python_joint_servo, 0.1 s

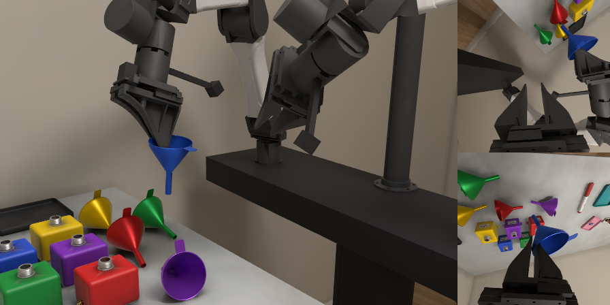R joints 23 25 71 58 83 25, 457 -85 199, 35 28 -90, -4 96 28, 5. L joints 31 -5 110 38 44 -73, 333 29 237, 0 -84 -55, 86 -28 42, 26. Camera 795 597 387, -55 -80 -25, -83 56 0
right.servo_j([0.410, 0.436, 1.239, 1.020, 1.453, 0.444])
right.gripper.move(0.005)
left.servo_j([0.537, -0.096, 1.919, 0.656, 0.766, -1.277])
left.gripper.move(0.026)

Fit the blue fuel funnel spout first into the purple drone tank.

right.servo_j([0.351, 0.502, 1.125, 1.037, 1.453, 0.520])
right.gripper.move(0.000)
left.servo_j([0.537, -0.099, 1.919, 0.658, 0.766, -1.277])
